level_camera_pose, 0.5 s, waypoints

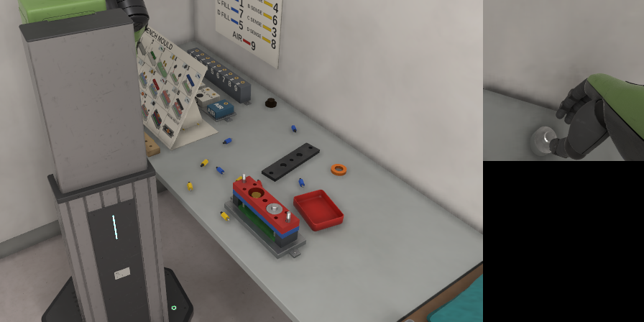R -532 1006 2005, -1 100 4, -30 -4 95, 31, tips 15 24 125, 24 69 126, 6 70 125, -10 41 66. Base. Camera 1085, 1 60 80, 100 -2 0
R367751751499600504470496595031t500500500i500500500m500500500r500500500 B500500500

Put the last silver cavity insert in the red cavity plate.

R367762752498600504470496595030i500499500
